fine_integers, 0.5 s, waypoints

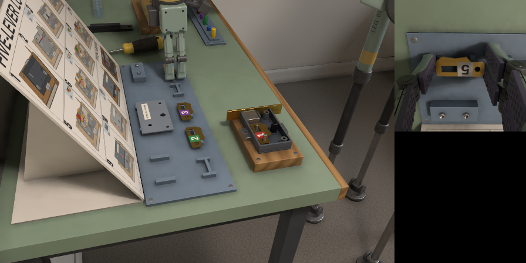R 748 -206 29, -1 1 -100, 30 95 1, 55. Camera 1123 472 467, -43 -65 -63, -85 53 3
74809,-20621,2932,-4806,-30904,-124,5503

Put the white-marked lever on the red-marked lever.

74449,-14232,6170,-4846,-30888,-93,4577
